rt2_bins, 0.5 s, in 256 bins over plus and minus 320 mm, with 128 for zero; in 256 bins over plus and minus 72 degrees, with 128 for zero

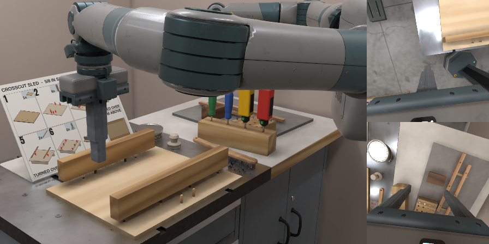R 478 -687 181, 0 2 -100, -44 -90 -1, 112. L 614 283 258, 0 0 -100, -53 -85 0, 0. Base. Camera 314 1114 624, 15 -93 -32, -99 -16 1

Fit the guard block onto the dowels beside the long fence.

0 127 118 110 128 128 122 32 128 128 128 128 128 128 255 128 128 128
